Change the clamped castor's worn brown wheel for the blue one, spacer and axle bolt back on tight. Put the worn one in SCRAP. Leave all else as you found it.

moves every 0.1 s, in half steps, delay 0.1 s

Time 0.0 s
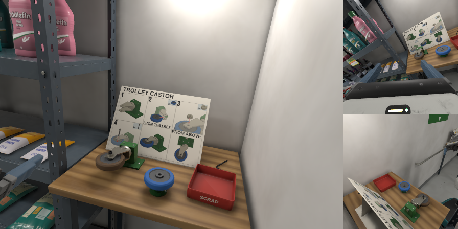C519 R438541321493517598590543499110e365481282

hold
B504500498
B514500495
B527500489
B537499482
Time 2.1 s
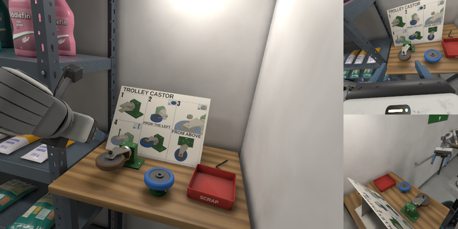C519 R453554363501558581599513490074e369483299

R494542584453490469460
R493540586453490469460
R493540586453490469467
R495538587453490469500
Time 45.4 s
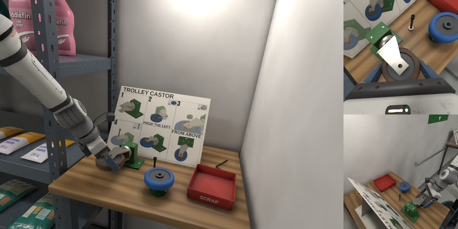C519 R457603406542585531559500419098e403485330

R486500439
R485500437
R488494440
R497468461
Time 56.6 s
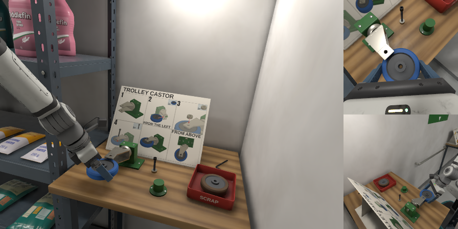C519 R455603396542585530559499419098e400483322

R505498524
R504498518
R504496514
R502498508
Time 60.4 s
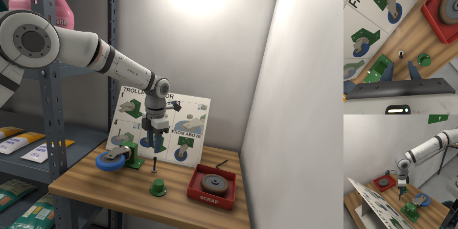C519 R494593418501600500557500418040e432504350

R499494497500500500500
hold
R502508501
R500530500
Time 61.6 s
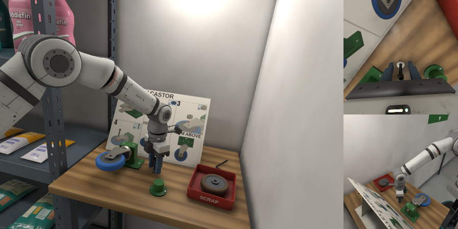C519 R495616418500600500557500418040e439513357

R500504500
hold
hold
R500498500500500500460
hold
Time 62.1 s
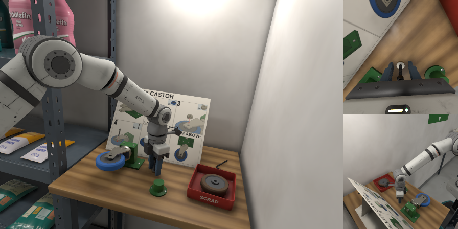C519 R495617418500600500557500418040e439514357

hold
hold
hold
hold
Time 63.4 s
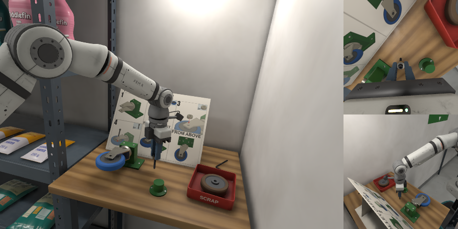C519 R495599418500600500557500418019e436508353

R495404497
R483420493500502500500
R467440489500504500500
R445466483500508500500
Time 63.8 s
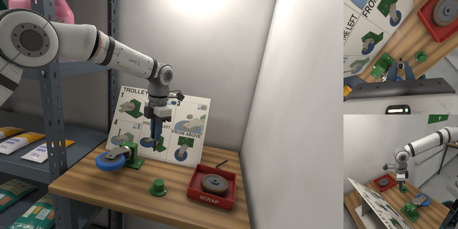C519 R493581417500600500556500417019e432503349

R428486478500510500500
R420496475499510502500
R419500473499510502500
R419502473499510502500
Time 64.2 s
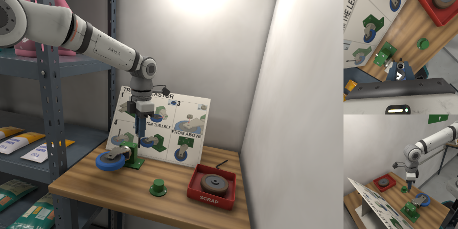C519 R478578413500600500550500414019e422495343

R418500474500510500500
R418500474500512500500
R424500476500510500500
R452500484499506502500
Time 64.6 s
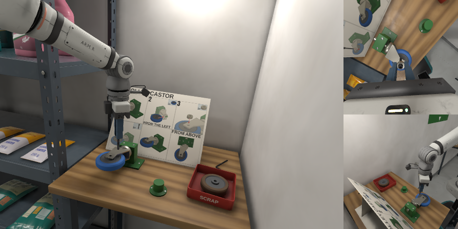C519 R460578407500600500543500410019e411489335

hold
hold
hold
hold
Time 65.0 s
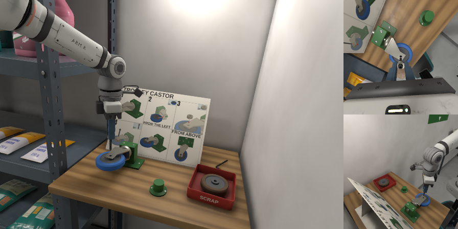C519 R456578406500600499542500409019e408487332

R501512498
R501524498
R500528500
R500524500
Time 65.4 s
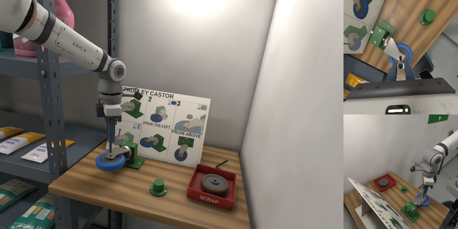C519 R456581406500600499542500409019e409487333

R500520500
R500520500
R500528500
R500536500
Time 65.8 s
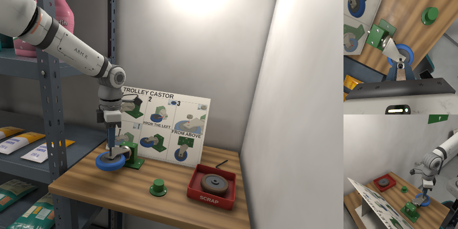C519 R456586406500600500542500409019e410488334

R500538500
R500534500
R499528497
R498520499
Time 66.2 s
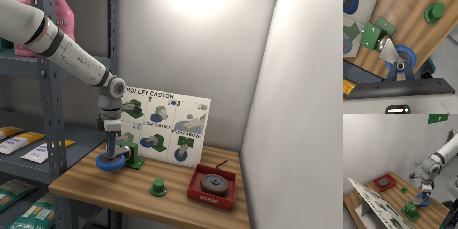C519 R456594406500600499542500409019e411490337

R498510499
hold
R500504500500500500500
hold
R500504500500500500510
R500504500500500500509
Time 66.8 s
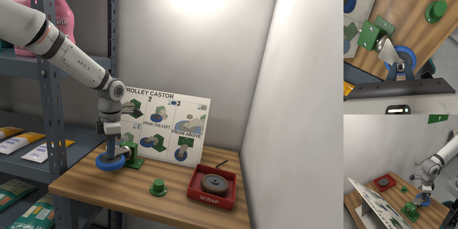C519 R456595406500600500542500409019e412490337

hold
hold
R500498500500504500500
R500490500500530500500
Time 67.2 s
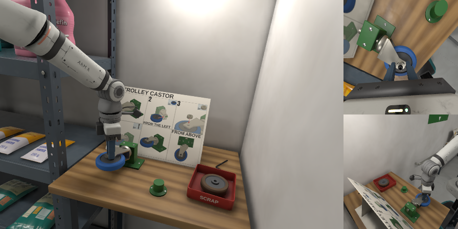C519 R456596406500600500542500409028e412490338

R498480499500556500500
R498476499500568500500
R500482500500566500500
R500490500500542500500
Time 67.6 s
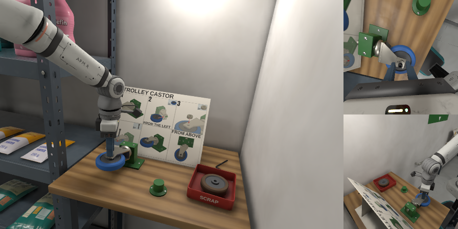C519 R456593406500600500510500400028e411489336

R500496500500516500472
hold
hold
hold
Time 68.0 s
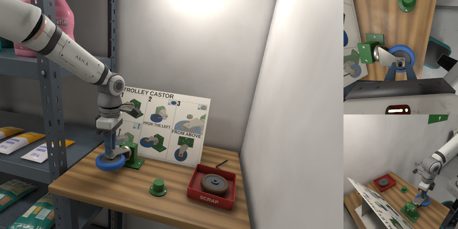C519 R456591406500600500491500400020e411489336

hold
hold
R499500497500506500500
R499500497500536500500
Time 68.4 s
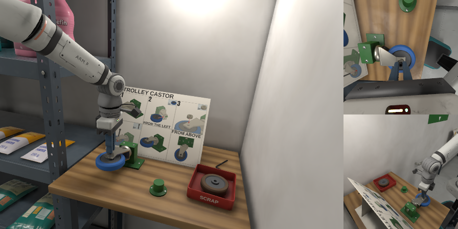C519 R456591406500600500490500400010e411489336

R499500497500566500500
R499500497500582500500
R499500497500586500500
R499500497500586500500
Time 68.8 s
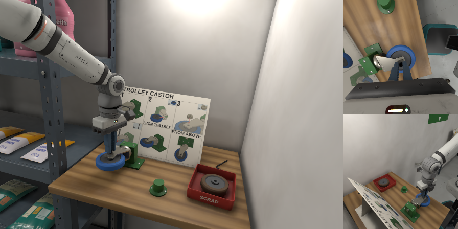C519 R456591406500600500446500416010e411489336

R499500497500586500500
R501498498500588500500
R501496498500582500500
R501496498500552500500
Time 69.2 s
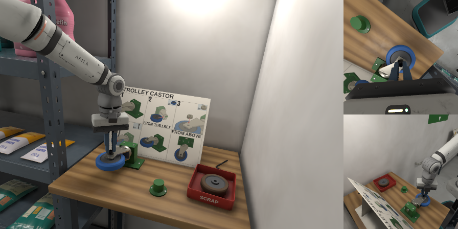C519 R456591406500600500407500463010e411489336

R501496498500520500500
hold
hold
R501496498500500500514
hold
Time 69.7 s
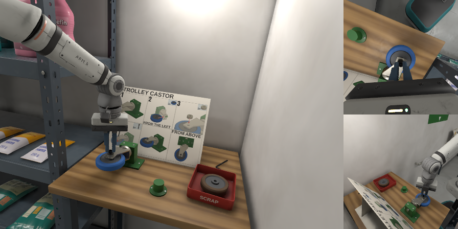C519 R456591406500600500402500478010e411489336

hold
hold
hold
hold
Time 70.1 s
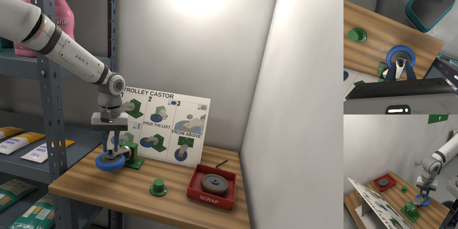C519 R456591406500600500402500478024e411489336

R498494499
R498466499
R500440500
R500452500
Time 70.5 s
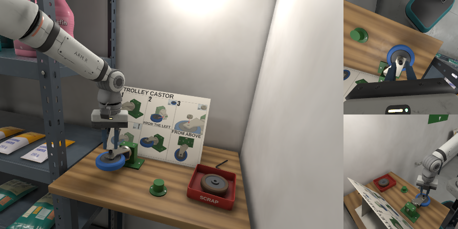C519 R456586406500600500402500478024e410488335

R500482500
hold
hold
hold
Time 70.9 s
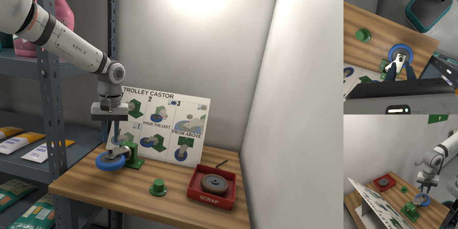C519 R456582406500600500402500478024e409488333

B500500499
B501500498
R500498500 B502500496
B503500493
B504500490
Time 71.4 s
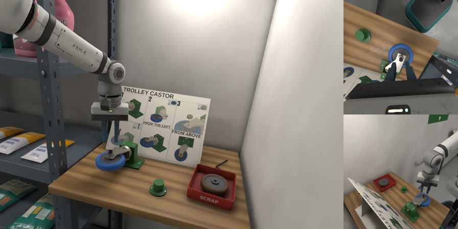C519 R456582406500600500402500478024e409488333

B505500487
B505499485
B506499483
B507499481
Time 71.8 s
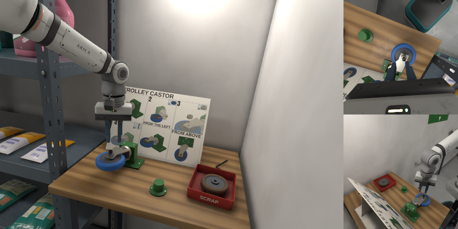C519 R460582406500600500402500480024e411488334

B507499480
B507498478
B508498477
B509498477
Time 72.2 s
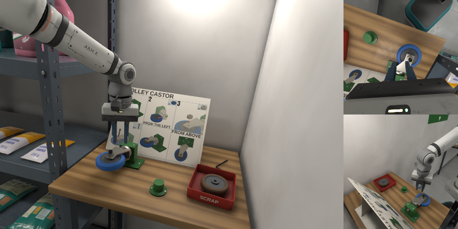C519 R465582406500600500401500484024e414488336

B509497476
B510497476
R501500498 B510496476
B510496476
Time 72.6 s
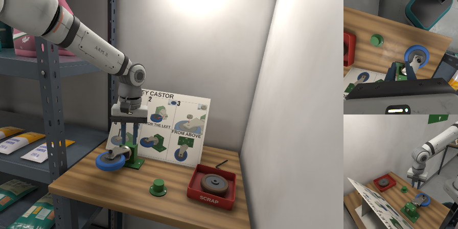C519 R473582405500600500401500489024e418488337

B509496478
B509495479
B510495480
B511494480
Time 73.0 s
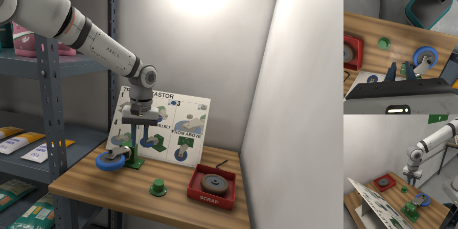C519 R482582402500600500400500495024e423488338

B511494481
R499500502 B510494483
R499500502 B510493485
B510493485
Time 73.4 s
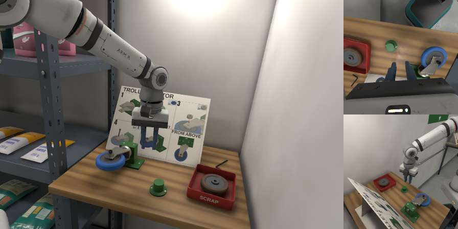C519 R490582400500600500400500500024e428488339

B510493487
B509492489
B508492490
B507492490
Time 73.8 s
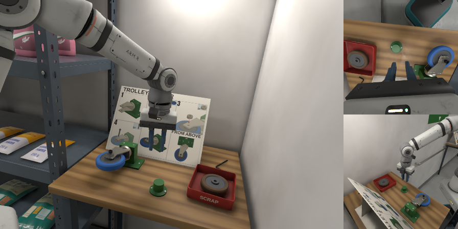C519 R497582398500600500400500505024e432488340

B506491490
B506491491
B505491492
B504491495
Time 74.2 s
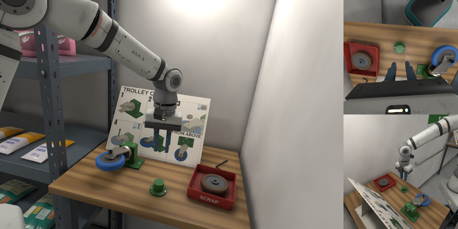C519 R500582397500600500400500507024e434488341

B502490496
hold
hold
hold
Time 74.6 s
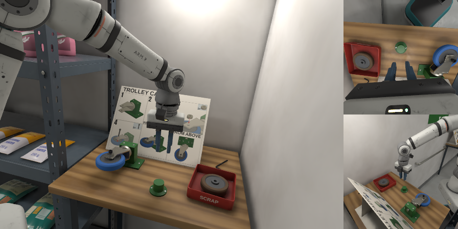C519 R501582397500600500400500508024e435488341

hold
hold
B500500500
hold
hold
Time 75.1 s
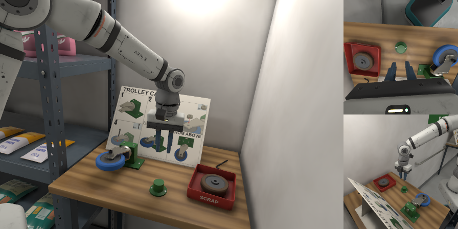C519 R502582397500600500400500508024e435488341

hold
hold
hold
hold
hold
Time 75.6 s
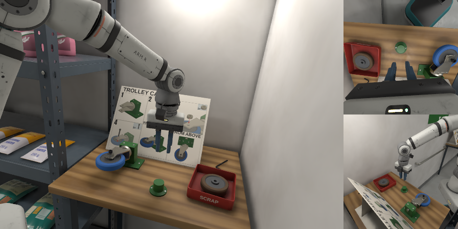C519 R502582397500600500400500508024e435488341

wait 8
R498500503 B499500498
R499500506 B498500496
R501498507500498500500 B497500493
R504498509 B496500488
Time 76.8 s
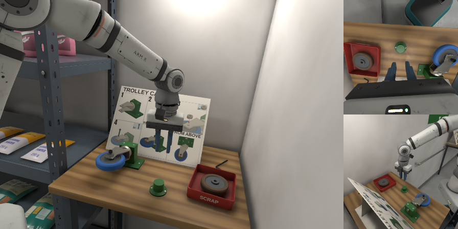C519 R501582397500600500400500508024e435488341

R503500511500498500500 B495500484
R502500513 B494500480
R503500515500498500500 B494499477
R504500521500496500500 B493499473
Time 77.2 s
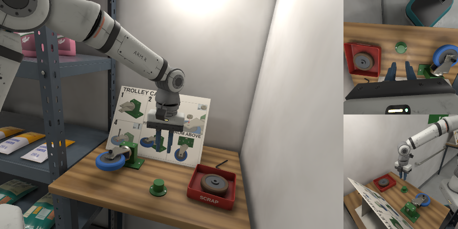C519 R502582397500600500400500508024e435488341

R502500524500496500500 B492499470
R499500527500496500500 B491499466
R501500531500494500500 B490499464
R499500534500492500500 B489498461
